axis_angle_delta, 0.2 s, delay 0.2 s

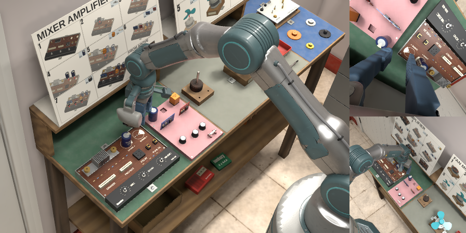R 657 35 69, -1 0 -100, -35 94 1, 37. Base. Camera -42 876 1429, 36 -52 -77, -76 -64 8

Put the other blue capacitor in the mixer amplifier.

position: -0.4 -3.5 0.0; rotation: -0.02 -0.01 1.00 18.1
base: 0.0 0.0 0.0
